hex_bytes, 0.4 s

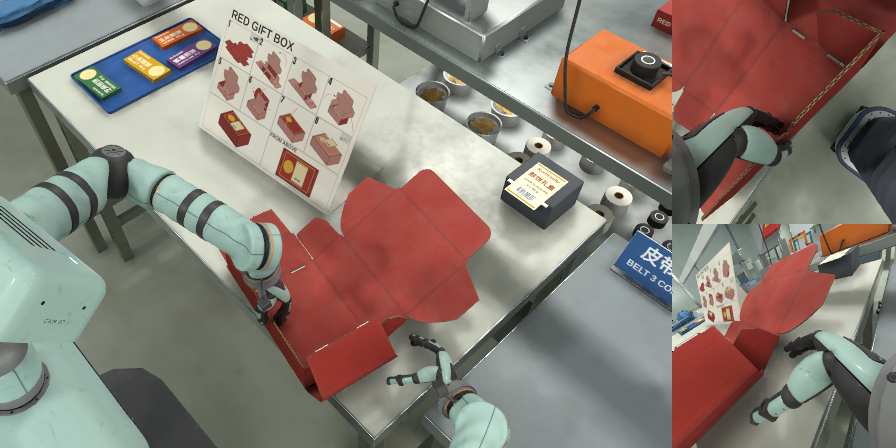R 108 1034 519, -83 41 38, 47 16 87, 81, tips 13 -10 103, 18 89 104, 3 89 105. L -150 1027 594, -49 82 -30, -69 -58 -44, 30, tips 15 -46 98, 18 -89 104, 3 -88 106. Base. Camera 1870, -1 78 62, 100 1 0

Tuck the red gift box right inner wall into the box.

8FF8D195988983F7FA0008008008008008008008008008007FC7FF7FF8008008008D3800800800800800800800800800800800800
